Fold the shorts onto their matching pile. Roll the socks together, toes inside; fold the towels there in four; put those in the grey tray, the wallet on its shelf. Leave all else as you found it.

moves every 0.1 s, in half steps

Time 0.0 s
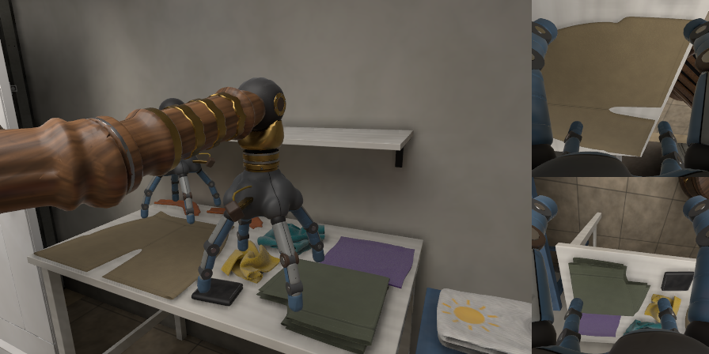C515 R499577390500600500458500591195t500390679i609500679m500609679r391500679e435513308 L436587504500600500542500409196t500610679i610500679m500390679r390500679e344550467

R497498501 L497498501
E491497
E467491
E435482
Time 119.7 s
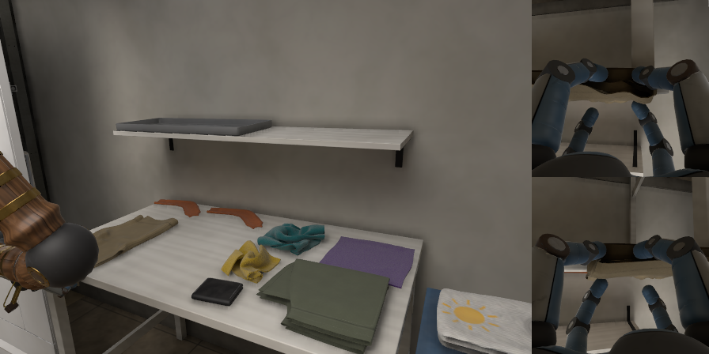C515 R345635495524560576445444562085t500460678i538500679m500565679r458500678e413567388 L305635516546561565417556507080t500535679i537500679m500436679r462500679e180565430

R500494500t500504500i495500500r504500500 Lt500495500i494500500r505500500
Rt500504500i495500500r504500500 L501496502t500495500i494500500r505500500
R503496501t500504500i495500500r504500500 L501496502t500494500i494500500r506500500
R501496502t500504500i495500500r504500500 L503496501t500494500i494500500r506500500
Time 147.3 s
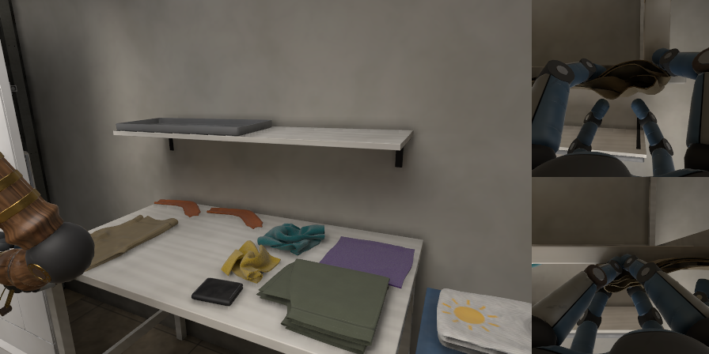C515 R345633494540550577454439564001t500494681i510501683m498515680r483503680e407570396 L310632515552550570422561514086t500568679i537500679m500463679r463500679e183567423

L496498497i494500500m500505500r505500500e497498499
L496498497i494500500m500505500r505500500e497498499
L496500497i494500500m500505500r505500500e499498498
L497500499i494500500m500505500r505500500e499498498
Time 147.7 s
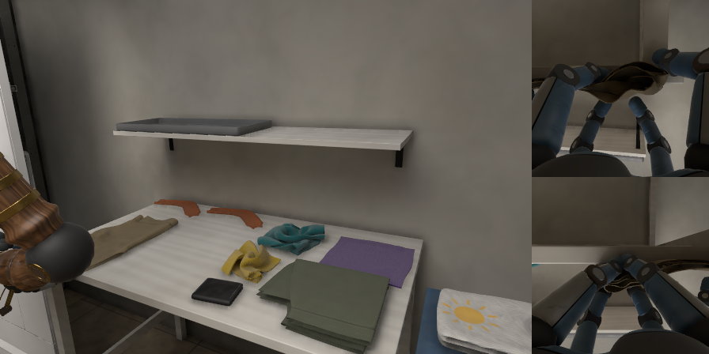C515 R345633494540550577454439564001t500494681i510501683m498515680r483503680e407570396 L309632515551550570422561514080t500568678i530500680m500468679r469500679e183566423

L497500499i494500500m500505500r505500500e499498498
L496502497i493500499m500506500r505500500e497498499
L496502497i493500499m500506500r505500500e496500497
L496500497i494500500m500506500r506500500e496500497
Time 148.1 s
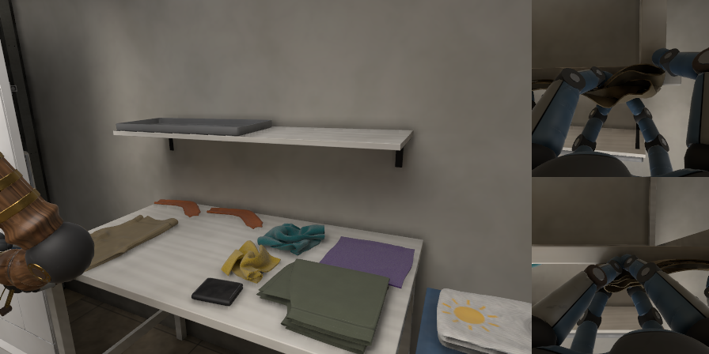C515 R345633494540550577454439564001t500494681i510501683m498515680r483503680e407570396 L308632515551550570422561514073t500568678i523500679m500475679r475500679e183566423

L496500497i495500500m500506500r506500500e497498499
L496500497i494500500m500506500r506500500e497498499
L497500499i493500499m500506499r506500499e499498498
L497500499i493500499m500506499r506500499e499498498
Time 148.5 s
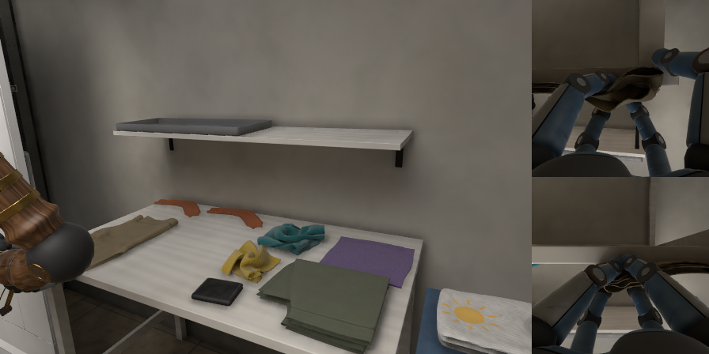C515 R345633494540550577454439564001t500494681i510501683m498515680r483503680e407570396 L307632515552550570422561514067t500568678i517500679m500482679r482500679e182566422

L497500499i493500499m500506499r506500499e497498499
L495502498i494500499m500506500r505500500e497500499
Li493500499m500506499r505500500e496498497
L495500498i492500499m500508499r505500500
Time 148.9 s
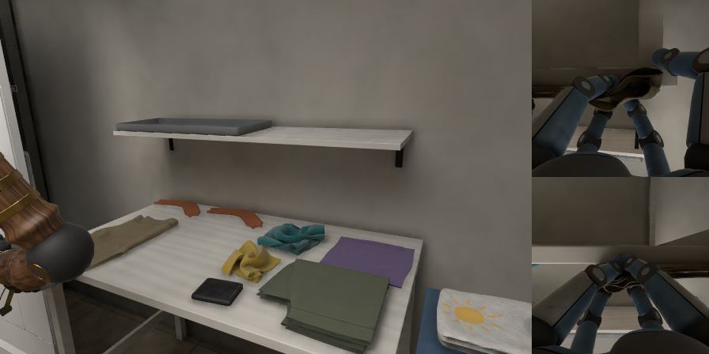C515 R345633494540550577454439564001t500494681i510501683m498515680r483503680e407570396 L307633515552550570422561514065t500568678i514500681m499483681r486500680e182566422

Li491500498m501504498r506500499
L495502498i496500497r507500499
Lt500501500m501504497r508500500
Lr509501500
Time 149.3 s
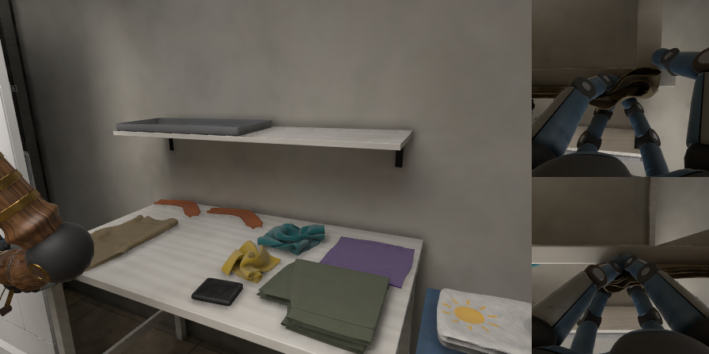C515 R345633494540550577454439564001t500494681i510501683m498515680r483503680e407570396 L306633515552550570422561514065t500568678i515500682m499483681r489499681e182565422

Lt500488499i475500486m501522488r519501487
Lt500499500i493500497m501506498r505502497
Lt500496500i494500497m501502499
Lt500497501
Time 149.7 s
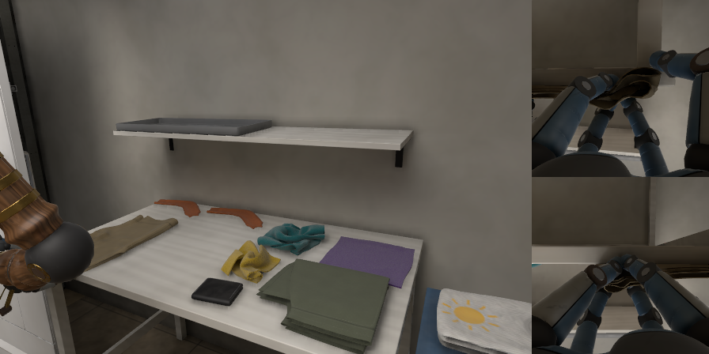C515 R345633494540550577454439564001t500494681i510501683m498515680r483503680e407570396 L306633515552550570422561514059t500563678i516501682m499485680r491499681e182565421

Lt500496501
Lt500496500
Lt500495500
Lt500495500
Lt500495500
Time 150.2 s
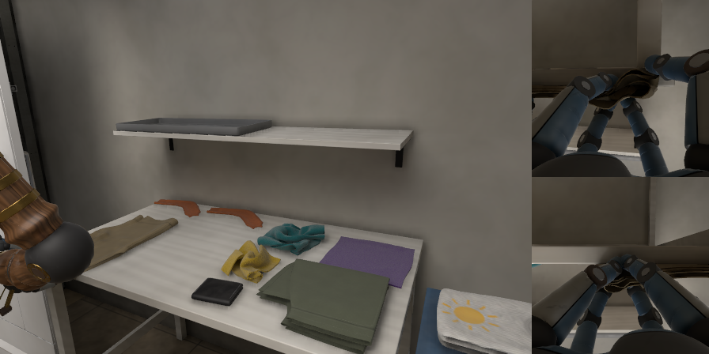C515 R345633494540550577454439564001t500494681i510501683m498515680r483503680e407570396 L306633515552550570422561514052t500556679i516500682m499484680r491499681e182565421

Lt500495500
Lt500495500
L499502498t500495500
L498502496t500494500
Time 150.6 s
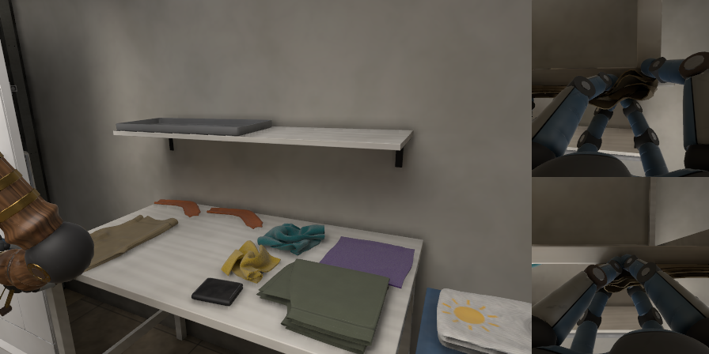C515 R345633494540550577454439564001t500494681i510501683m498515680r483503680e407570396 L306633515552550570422561514047t500550679i516500682m499484680r491499681e182565421

Lt500494500
Lt500494500
Lt500494500
Lt500494500
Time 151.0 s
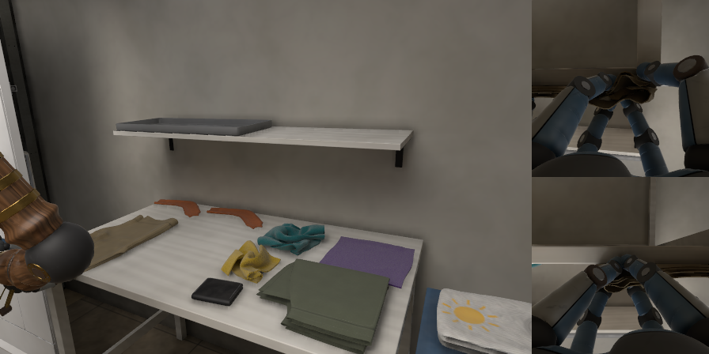C515 R345633494540550577454439564001t500494681i510501683m498515680r483503680e407570396 L306633514552550570422561514039t500542679i516500682m499484680r491498681e182565421

Lt500494500
Lt500494500
Lt500494500
Lt500494500
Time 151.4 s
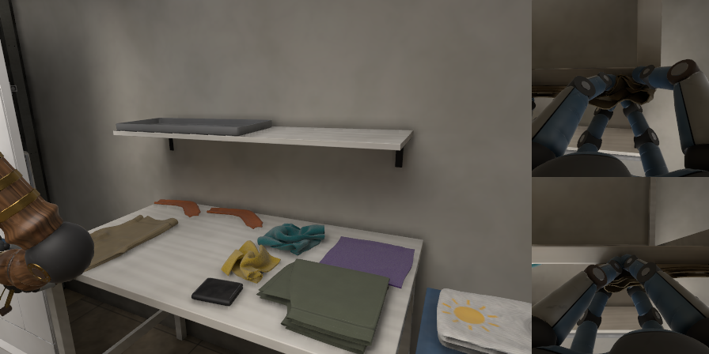C515 R345633494540550577454439564001t500494681i510501683m498515680r483503680e407570396 L306633514552550570422561514031t500535679i516500682m499484680r491498681e182565421

Lt500494499
Lt500494499
Lt500494500
Lt500495500
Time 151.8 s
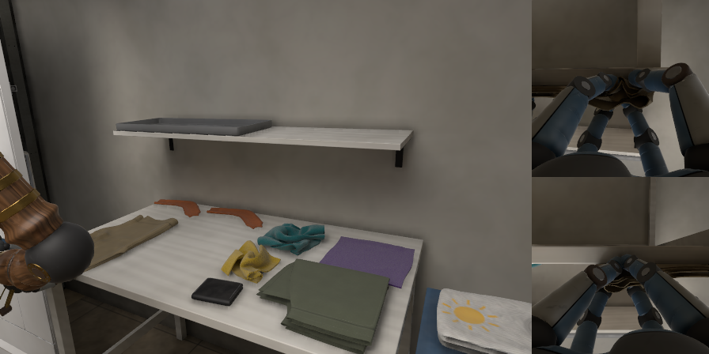C515 R345633494540550577454439564001t500494681i510501683m498515680r483503680e407570396 L306633514552550570422561514026t500529679i516500682m499484680r491498681e182565421

Lt500494500
Lt500493499r504502498
Lt500493499
Lt500495498i490501495m501508496r508502496
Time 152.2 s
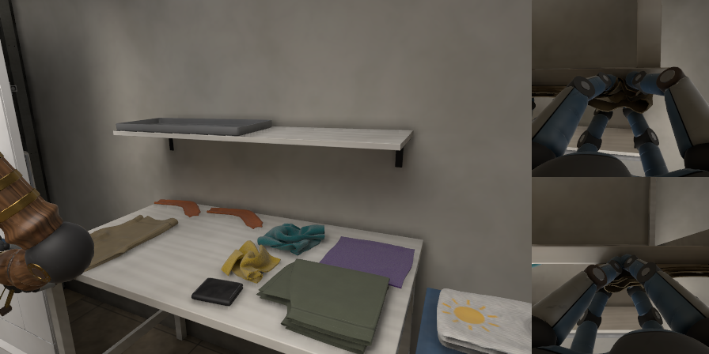C515 R345633494540550577454439564001t500494681i510501683m498515680r483503680e407570396 L306633514552550570422561514021t500524680i516499682m499484681r491498681e182565421

L499500498t500483490i471501482m501526484r528502484
Lt500472482i456501467m501541469r545502469
Lt500469478i449500457m501548460r552502458
Lt500471480m501547461
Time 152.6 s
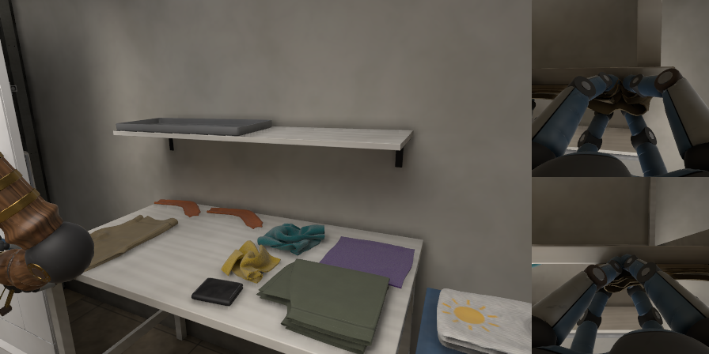C515 R345633494540550577454439564001t500494681i510501683m498515680r483503680e407570396 L306632514552550570422561514013t500519677i515500681m499486680r494498681e181565421

hold
hold
L497504499e504502486
Le512504471
Le516506467
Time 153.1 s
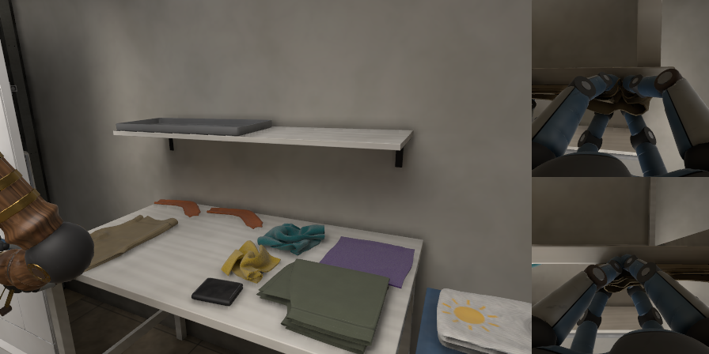C515 R345633494540550577454439564001t500494681i510501683m498515680r483503680e407570396 L306633514552549570422561514013t500518677i515501681m499486680r494498681e183565418

Le517506468
Le517504468
Le518504470
Le519504472
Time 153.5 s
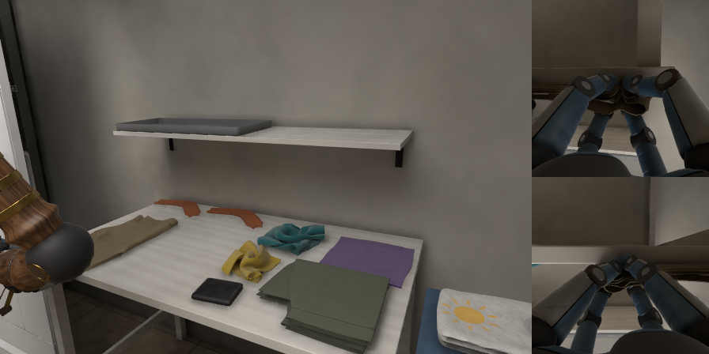C515 R345633494540550577454439564001t500494681i510501683m498515680r483503680e407570396 L306633514552549570422561514013t500518677i515501681m499486680r494498681e187566410

Le517504473
Le518502475
R501498497 L496502497e514500479
R497494490499500503500 L493498490496500502500e499496489
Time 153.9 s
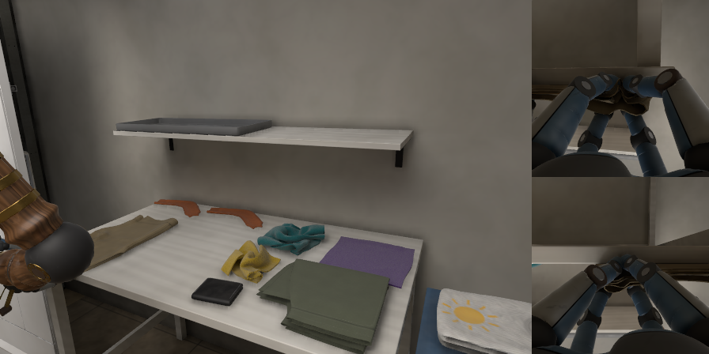C515 R345633494540550577454439564001t500494681i510501683m498515680r483503680e407570396 L306632514552549570422561514013t500518677i515501681m499486680r494498681e191567404

R492490481497498506500 L488492481495500503500e483490498
R487480471496494509500 L483482473490500503500e470482502
R485470467494492510500 L481472469488500504500e462478509
R489462474491492514500 L485462476487500505500e460482523
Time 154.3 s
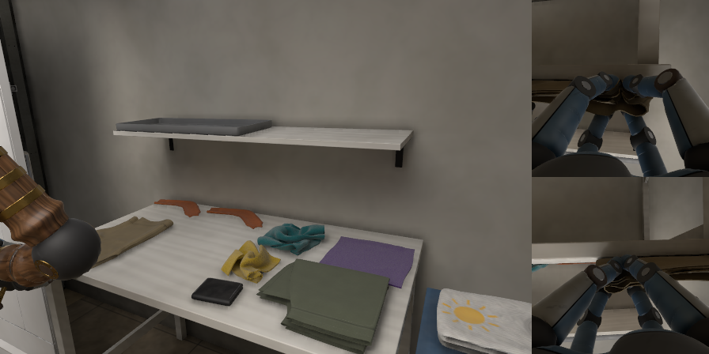C515 R343629489534555576455438564001t500494681i511501683m498515680r483503680e411567395 L303629509550555567421560510012t500518677i515501681m499487680r495499681e185564404

R493456483490494515500 L491458487485500506500
R501452493486496512500 L498452496483500507500
R504450503484498508500 L502450504484502508500
R506450508486498507500 L505448509486502507500r550501457
